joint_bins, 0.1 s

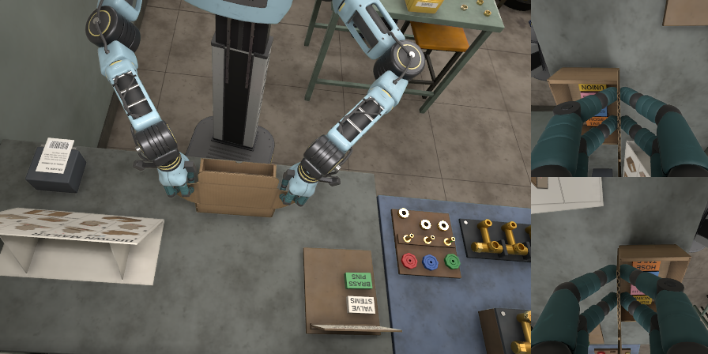R joints 66 3 -67 50 67 -85 -148, 562 3 185, -4 17 -99, -98 -18 1, 0, tips 18 -8 130, 19 6 130, -19 6 131, -19 -7 131. L joints 62 56 -73 89 82 -77 -139, 512 277 186, 3 -17 -99, 98 18 0, 0, tips 19 6 131, 19 -8 131, -19 -7 131, -19 7 130. Torso joints 854. Base. Camera 934 198 1062, -46 1 -89, -21 97 12

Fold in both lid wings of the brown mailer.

123 135 129 145 121 128 165 0 128 128 128 128 128 128 128 128 128 128 128 128 125 133 129 139 121 132 165 0 128 128 128 128 128 128 128 128 128 128 128 128 128 128 128 128
